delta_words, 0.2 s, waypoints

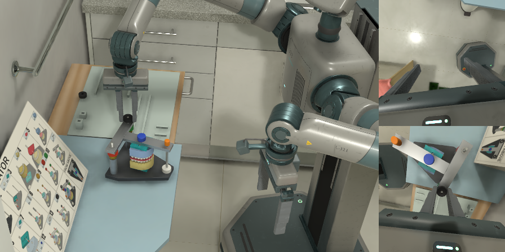R -153 1177 1407, 0 100 0, -100 0 -2, 29. L 224 1065 954, 0 100 0, -19 0 98, 128. Base. Camera 1319, 2 65 76, 100 -3 0

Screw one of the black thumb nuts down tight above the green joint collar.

R right 0 cw 5 open 15 L right 0 tipaway 0 B500500500
